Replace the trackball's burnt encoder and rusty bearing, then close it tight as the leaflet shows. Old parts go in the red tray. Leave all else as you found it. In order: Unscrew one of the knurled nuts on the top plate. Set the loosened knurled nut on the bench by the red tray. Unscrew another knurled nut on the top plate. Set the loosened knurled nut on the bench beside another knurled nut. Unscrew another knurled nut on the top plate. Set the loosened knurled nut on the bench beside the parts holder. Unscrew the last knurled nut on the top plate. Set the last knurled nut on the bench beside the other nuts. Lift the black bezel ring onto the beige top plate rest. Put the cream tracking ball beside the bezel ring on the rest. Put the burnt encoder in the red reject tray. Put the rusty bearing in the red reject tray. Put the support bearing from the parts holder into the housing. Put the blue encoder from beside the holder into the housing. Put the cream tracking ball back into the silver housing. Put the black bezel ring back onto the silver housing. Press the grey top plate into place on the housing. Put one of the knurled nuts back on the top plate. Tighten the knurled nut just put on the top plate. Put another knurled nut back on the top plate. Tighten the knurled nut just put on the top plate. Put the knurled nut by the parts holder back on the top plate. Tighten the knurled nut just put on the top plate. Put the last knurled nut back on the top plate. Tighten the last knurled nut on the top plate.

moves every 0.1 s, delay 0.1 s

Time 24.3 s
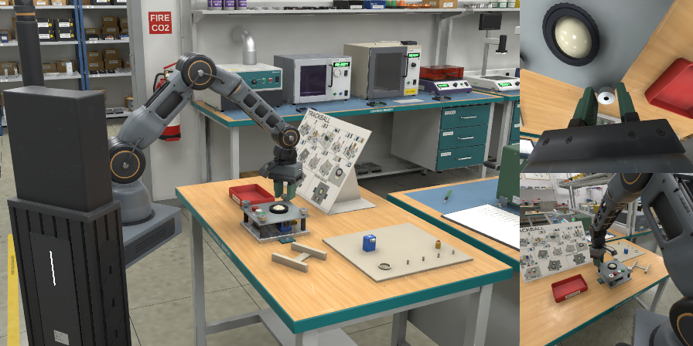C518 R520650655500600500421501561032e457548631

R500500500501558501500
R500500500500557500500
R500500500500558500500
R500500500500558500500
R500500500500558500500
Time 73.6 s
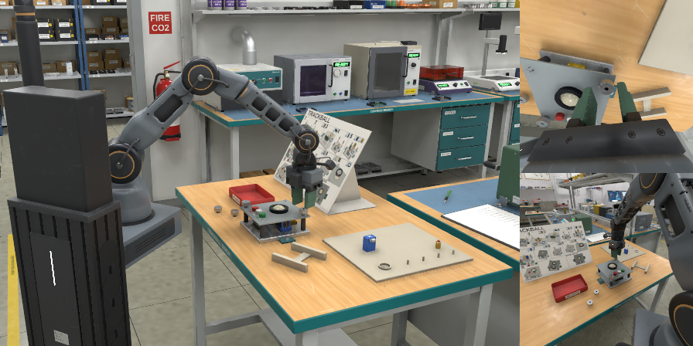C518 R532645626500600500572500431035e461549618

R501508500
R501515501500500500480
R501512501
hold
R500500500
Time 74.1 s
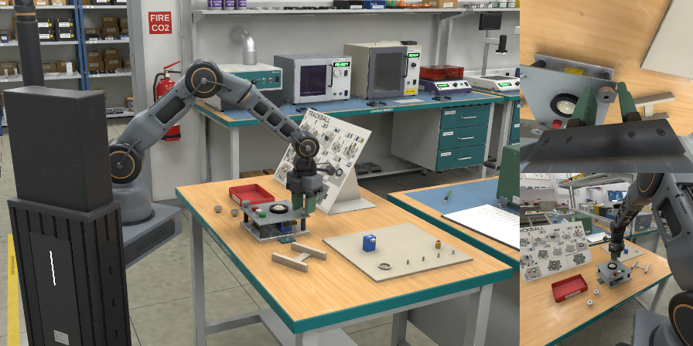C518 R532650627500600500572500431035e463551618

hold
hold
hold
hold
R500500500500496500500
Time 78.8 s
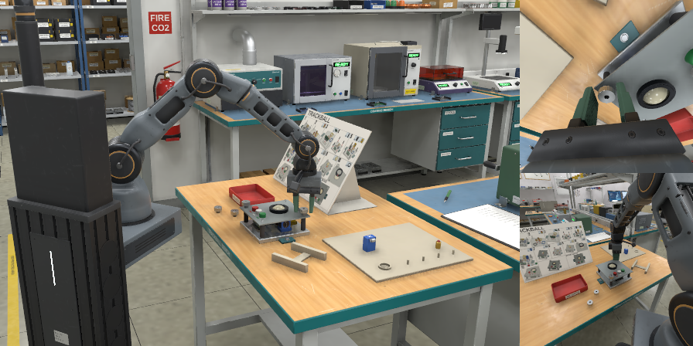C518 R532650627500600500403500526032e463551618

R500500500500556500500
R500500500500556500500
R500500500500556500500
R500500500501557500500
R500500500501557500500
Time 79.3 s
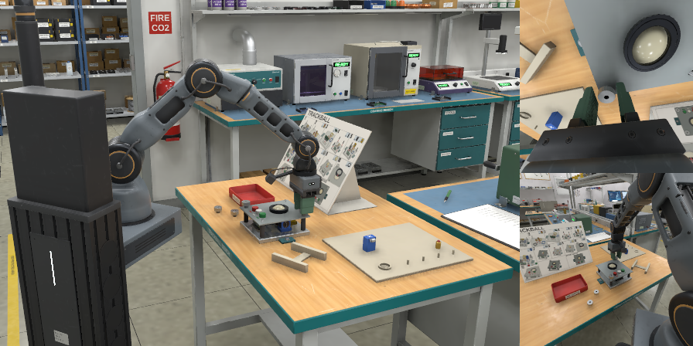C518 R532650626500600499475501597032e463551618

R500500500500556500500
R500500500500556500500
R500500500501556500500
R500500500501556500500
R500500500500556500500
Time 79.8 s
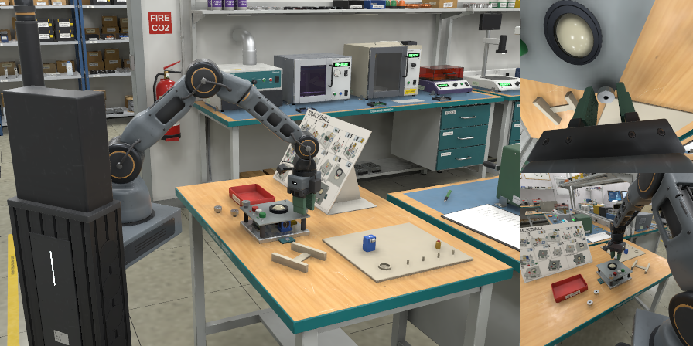C518 R532650626500600500573500569032e463551618

R500500500500556500500
R500500500501557500500
R500500500501557500500
R500499500500556500500
R500499500500556500500
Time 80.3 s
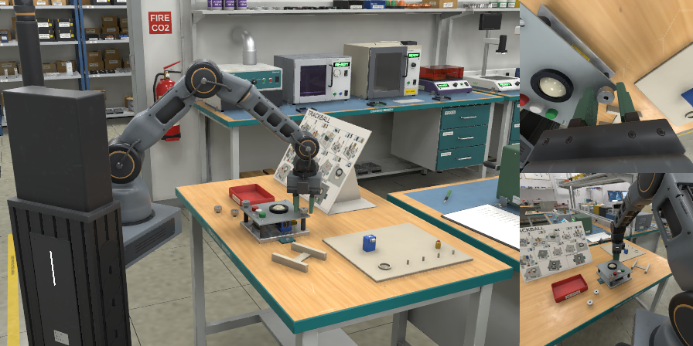C518 R532650626500600500596500471032e463551618

R500500500500552500483
R500500500500533500500
R500500500500512500500
hold
hold
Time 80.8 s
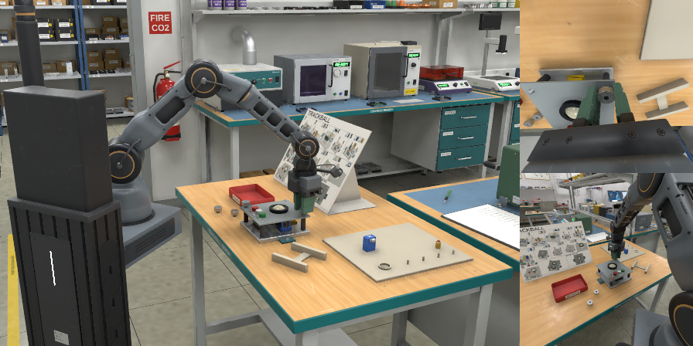C518 R532650627500600500553500415024e463551618

hold
R500500500500496500500
R500500500500476500500
R500500500500455500500
R500500500500445500500
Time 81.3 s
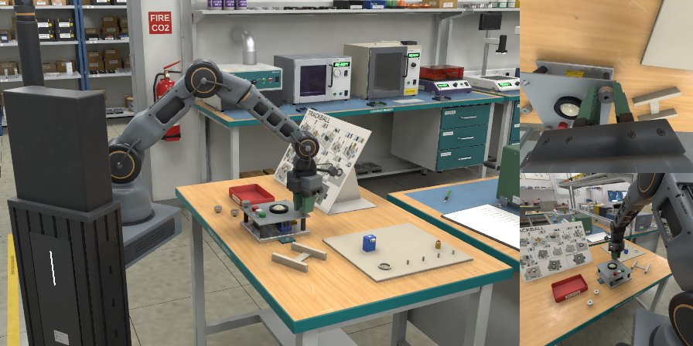C518 R532650627500600500572500431023e463551618

R500500500500444500500
R500500500500444500500
R501500500500444500500
R501500499499444500500
R501500499499444499500
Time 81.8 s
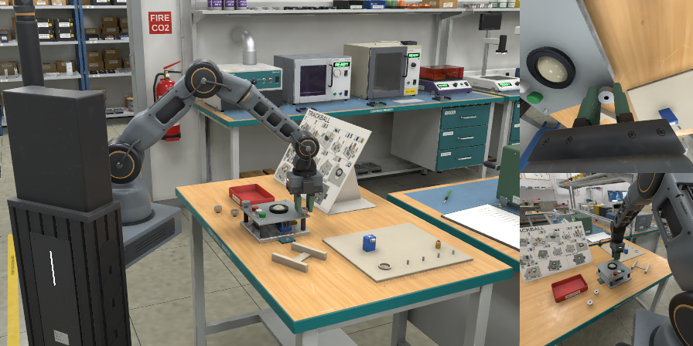C518 R532650627499600500596500528023e463551618

R501500500500444499500
R501500500500444500500
R501500500500443500500
R501500500500443499500
R501500500500444499500
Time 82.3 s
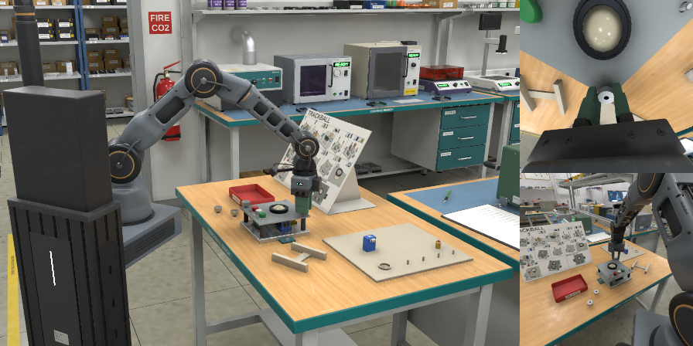C518 R532650626499600500523500597023e463551618

R501500500499443500500
R501500500499443500500
R501501500500443499500
R501501500500444499500
R501501500499444499500
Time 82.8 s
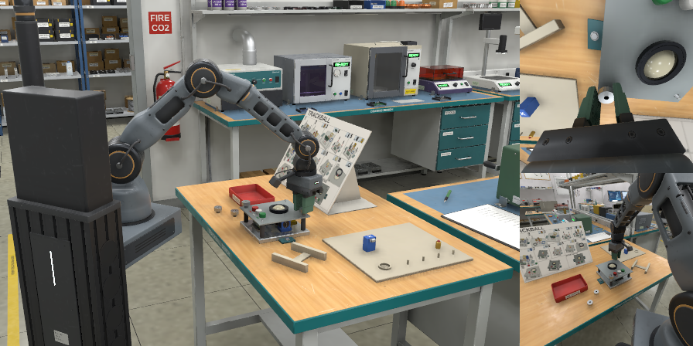C518 R532650626500600500427500568023e463551618

R501501500499443499500
R501501500500444499500
R501501500500443499500
R501501500499444499500
R501501500499444499500
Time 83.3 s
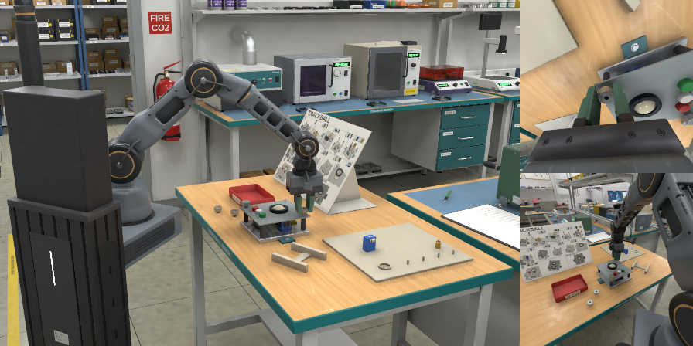C518 R532649626500600500405500469023e463551618

R501501500500444500500
R500501500500444500500
R500501500500447499510
R500501500500467499509
R500501500500489500500
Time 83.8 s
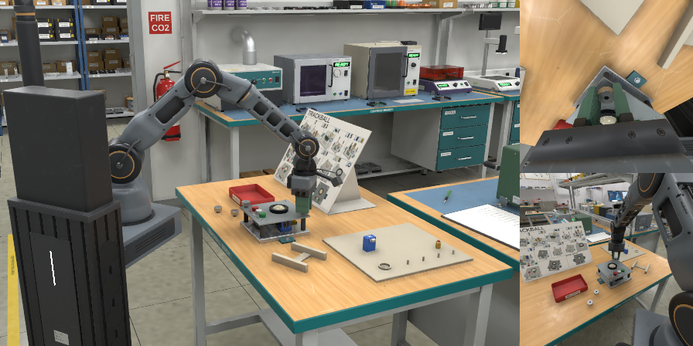C518 R532649626500600500468500405023e463551618

R500501500500498500500
hold
hold
hold
hold
R500500500500524500500
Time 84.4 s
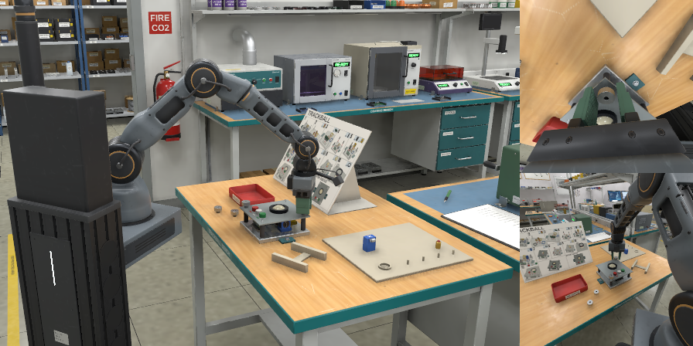C518 R532650626500600500478500403032e463551618

R500500500500547500500
R500500500500556500500
R500499500500556500500
R500499500501556500500
R500500501501556500500
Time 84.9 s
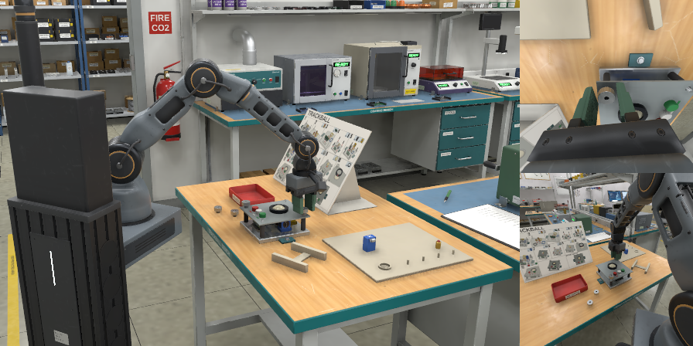C518 R532650626500600500416500445032e463551618

R500501500500556501500
R500500500500556501500
R500500500500556500500
R500500500500557500500
R500500500500557500500
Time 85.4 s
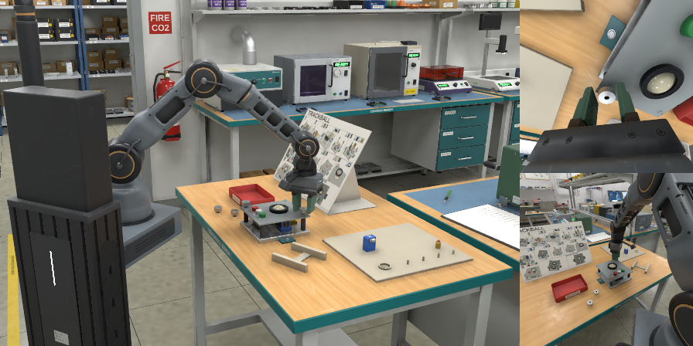C518 R532650626500600500417500555032e463551618

R500500500501556500500
R500500500501556500500
R500500500500556500500
R500500500500556500500
R500500500500556500500
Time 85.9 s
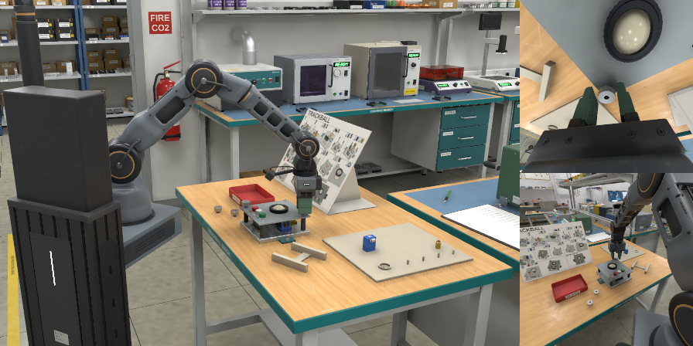C518 R532650626500600500507500600032e463551618

R500500500500556500500
R500500500501556500500
R500500500501556500500
R500500500500557500500
R500500501500556500500
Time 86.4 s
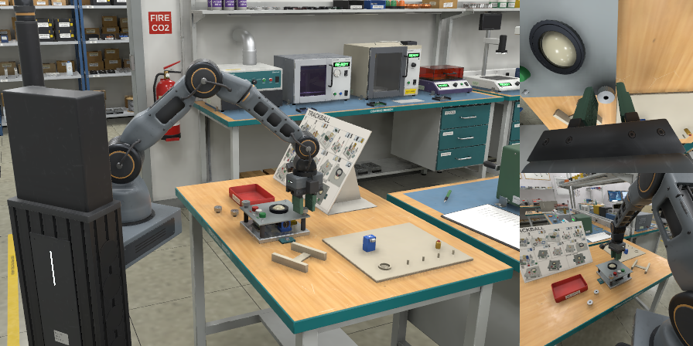C518 R532650626500600500590500543032e463551618

R500500501500556500500
R500500500501556500500
R500500500501556500500
R500499500500557500500
R500499500500553500483
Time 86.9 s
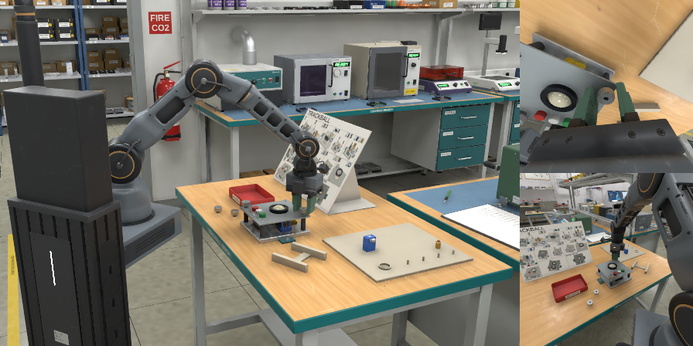C518 R532650627500600501582500443032e463551618

R500500500500533500500
R500500500500512500500
R500500500
hold
hold
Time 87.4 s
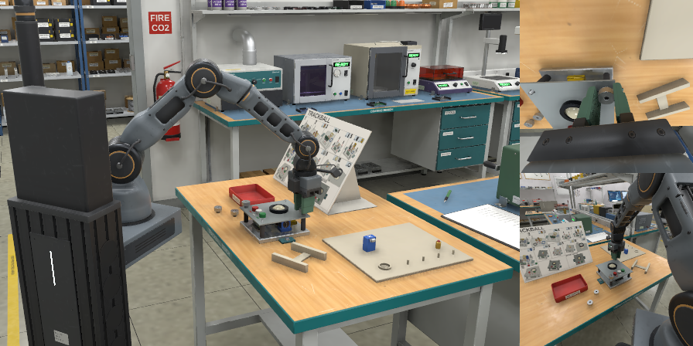C518 R532650627500600500553500415024e463551618

R500500500500496500500
R500500500500476500500
R500500500500454500500
R500500500500443500500
R500500499500442500500
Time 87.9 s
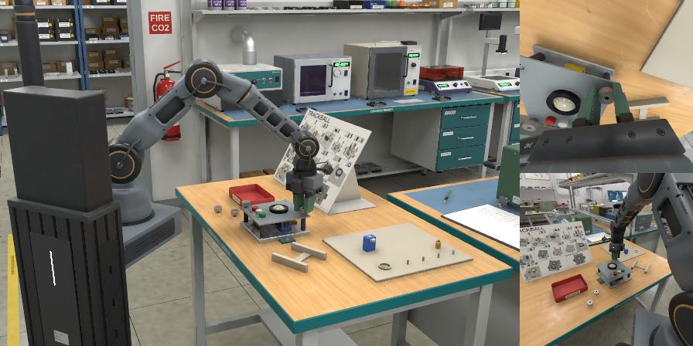C518 R532650627500600500585500448023e463551618

R500500499499442500500
R501500499499442499500
R501500499500442499500
R501500499500442500500
R501500499500442499500
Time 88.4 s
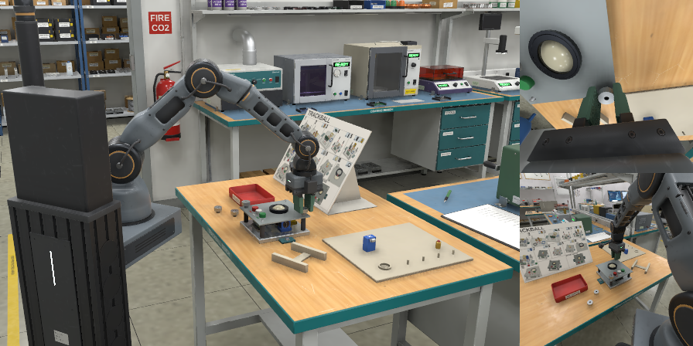C518 R532650627499600500586500552023e463551618

R501500500500442499500
R501500500499442499500
R501500500499441499500
R502500500500443500500
R502500500500443500500
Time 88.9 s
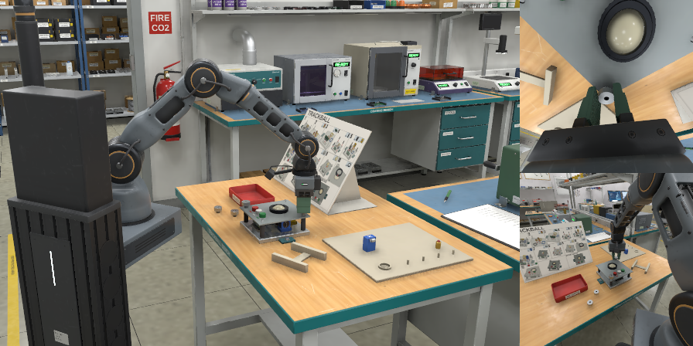C518 R532650626500600500493500600023e463551618

R502500500500442499500
R502500500500441499500
R501500500500442499500
R501500500500446499510
R501500501500467499509
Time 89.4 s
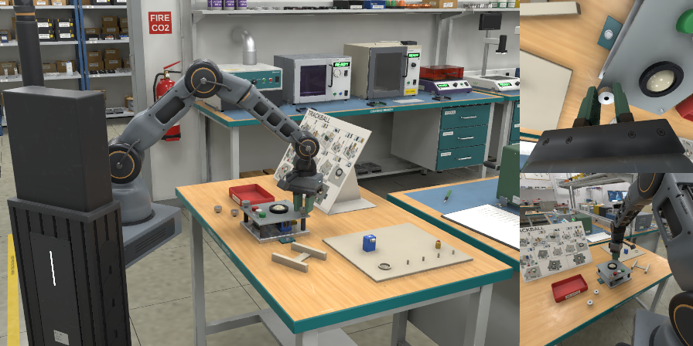C518 R532650626499600500409499541023e463551618

R501500501500488499500
hold
hold
hold
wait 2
R500500500500524500500
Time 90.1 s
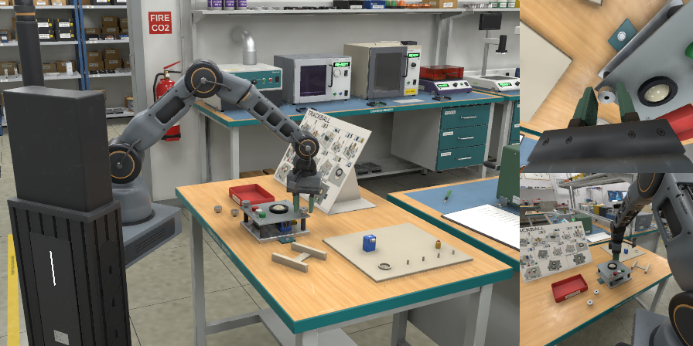C518 R532650627500600500403500523032e463551618

R500500500500548500500
R500500500500557500500
R500500500500558500500
R500500500501559500500
R500500500501558500500
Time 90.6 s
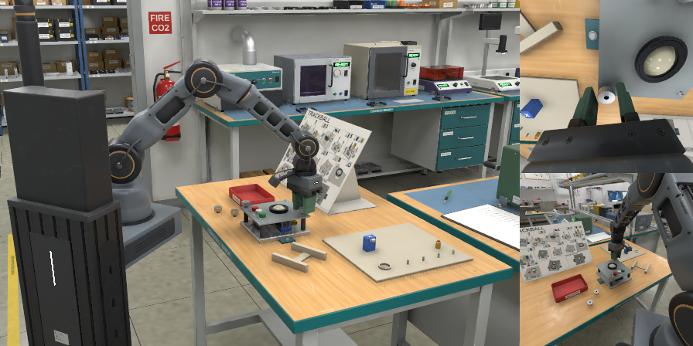C518 R532650626500600500438500578032e463551618

R500500500500558500500
R500500500500558501500
R500500500501558500500
R500500500501558500500
R499500500500559500500
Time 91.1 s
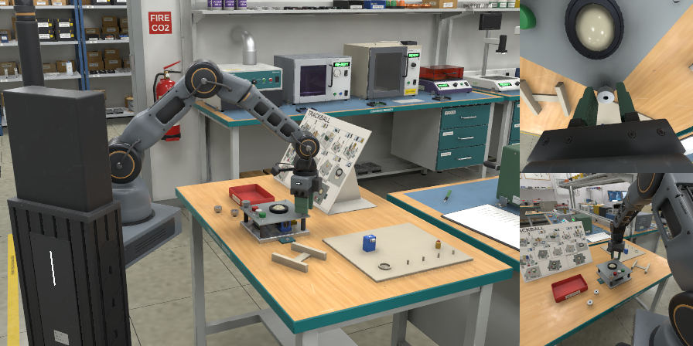C518 R533650626500600500550500586032e463551618

R500500500500559500500
R500500500501558500500
R500500500501558500500
R500500500500558500500
R500500500500557500500
